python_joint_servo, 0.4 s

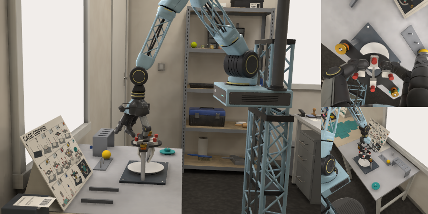R joints -36 40 -13 119 24 22 54, 571 237 177, 1 1 -100, 64 -77 0, 29, tips 0 -27 158, 30 119 162, 0 25 161, -30 119 162. Torso joints 651. Base. Camera 515 1873 574, -3 -99 -15, -100 2 3
arm.servo_j([-0.621, 0.705, -0.227, 2.078, 0.411, 0.386, 0.942])
arm.gripper.move(0.029)
arm.move_thumb(0.000, -0.027, 0.158)
arm.move_index(0.030, 0.119, 0.162)
arm.move_middle(0.000, 0.025, 0.161)
arm.move_ring(-0.030, 0.119, 0.162)
torso.move(0.651)
base.move(0.000, 0.000, 0.000)

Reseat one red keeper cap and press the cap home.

arm.servo_j([-0.610, 0.726, -0.213, 2.077, 0.420, 0.362, 0.933])
arm.gripper.move(0.030)
arm.move_index(0.030, 0.124, 0.156)
arm.move_middle(0.000, 0.026, 0.161)
arm.move_ring(-0.030, 0.124, 0.156)
